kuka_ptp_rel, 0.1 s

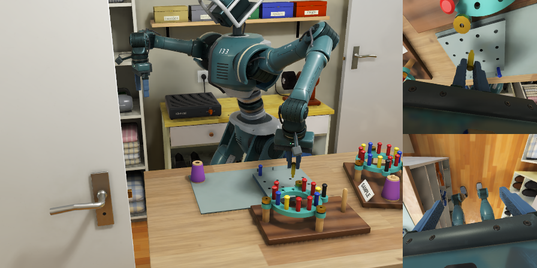R joints 102 27 -87 98 -78 97 -107, 437 -73 240, 0 0 -100, 0 -100 0, 110. L joints 24 122 -67 92 -51 74 12, 150 602 126, -23 -25 -94, 73 -68 0, 14. Torso joints 412. Base. Camera 859 1546 673, -36 -86 -36, -92 40 -3

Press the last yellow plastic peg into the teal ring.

L: PTP_REL {A1 -2.16, A2 -3.24, A3 5.45, A4 -5.45, A5 -1.83, A6 3.93, A7 -0.66}
L: GRIP(0.0)
